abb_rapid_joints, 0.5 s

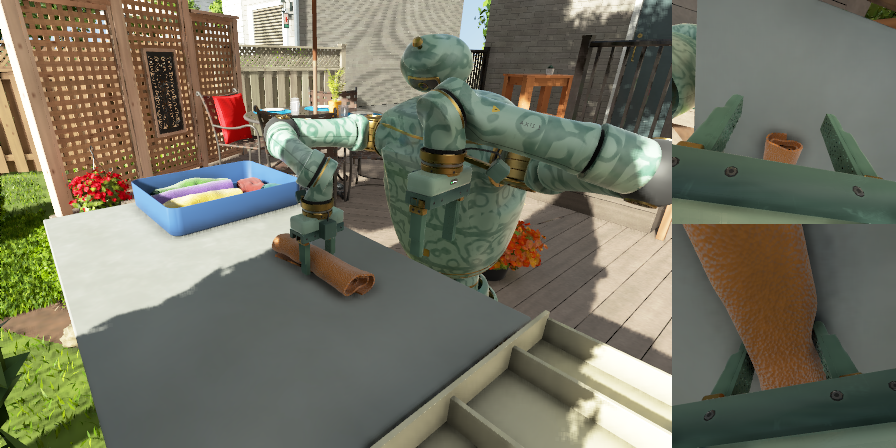R joints 114 10 -97 89 -116 101 134, 532 6 815, 0 0 -100, -100 -5 0, 56. L joints 129 58 -88 115 154 -129 19, 481 266 955, 0 1 -100, 100 6 0, 80. Torso joints 149. Base. Camera 975 620 1232, -58 -72 -39, -78 62 1
T_ROB_R: MoveAbsJ [114.3,10.1,-97.3,89.1,-115.7,101.0,134.3], vmax, fine, tool0;
T_ROB_R: g_MoveTo 55.5;
T_ROB_L: MoveAbsJ [129.0,57.6,-88.1,114.6,154.4,-129.2,19.1], vmax, fine, tool0;
T_ROB_L: g_MoveTo 80.4;
Set_torso [149.2];
Set_base [0.0,0.0,0.0];

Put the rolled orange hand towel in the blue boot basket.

T_ROB_R: MoveAbsJ [114.3,10.1,-97.3,89.1,-115.6,101.1,134.2], vmax, fine, tool0;
T_ROB_R: g_MoveTo 28.9;
T_ROB_L: MoveAbsJ [129.4,58.0,-88.2,114.8,154.8,-129.5,19.3], vmax, fine, tool0;
Set_base [0.0,-0.1,0.0];
